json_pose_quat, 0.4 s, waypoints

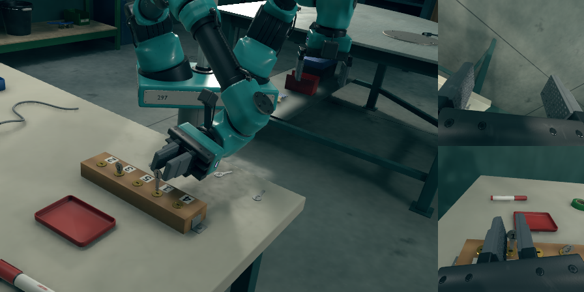R 843 -222 935, 69 -72 1, -70 -67 26, 16. L 551 169 1007, 0 0 -100, 27 96 0, 94. Camera 1447 -294 1289, -86 23 -45, 20 97 12
{"right": {"position": [0.843, -0.222, 0.935], "rotation": [0.363, 0.679, -0.189, 0.610], "gripper": 0.016}, "left": {"position": [0.551, 0.169, 1.007], "rotation": [0.000, 0.136, 0.991, 0.000], "gripper": 0.094}}

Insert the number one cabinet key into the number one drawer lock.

{"right": {"position": [0.843, -0.222, 0.928], "rotation": [0.363, 0.679, -0.189, 0.609], "gripper": 0.009}}
